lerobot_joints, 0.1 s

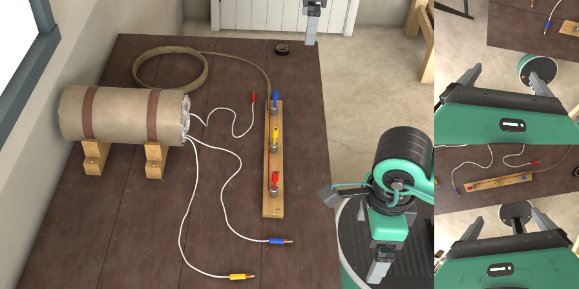R joints 110 10 -85 93 -70 97 -95, 490 70 375, 0 0 -100, 0 -100 0, 110. L joints -56 84 72 112 93 -106 18, 401 564 267, 0 0 -100, 0 -100 0, 110. Torso joints 632. Base. Camera 609 1032 968, 6 -70 -72, -100 -8 -1
{"right_j1.pos": 110.0, "right_j2.pos": 9.8, "right_j3.pos": -84.8, "right_j4.pos": 93.1, "right_j5.pos": -69.9, "right_j6.pos": 97.1, "right_j7.pos": -94.5, "right_grip.pos": 100, "left_j1.pos": -56.3, "left_j2.pos": 84.4, "left_j3.pos": 72.2, "left_j4.pos": 112.5, "left_j5.pos": 93.2, "left_j6.pos": -105.6, "left_j7.pos": 17.8, "left_grip.pos": 100, "t1.pos": 631.9, "forward.pos": 0.0, "left.pos": 0.0, "turn_left.pos": 0.0}

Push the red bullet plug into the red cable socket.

{"right_j1.pos": 109.5, "right_j2.pos": 10.3, "right_j3.pos": -85.0, "right_j4.pos": 92.6, "right_j5.pos": -70.1, "right_j6.pos": 97.1, "right_j7.pos": -95.6, "right_grip.pos": 100, "left_j1.pos": -56.6, "left_j2.pos": 85.7, "left_j3.pos": 71.8, "left_j4.pos": 112.0, "left_j5.pos": 93.4, "left_j6.pos": -105.2, "left_j7.pos": 18.5, "left_grip.pos": 100, "t1.pos": 631.8, "forward.pos": -19.2, "left.pos": 10.9, "turn_left.pos": 0.0}
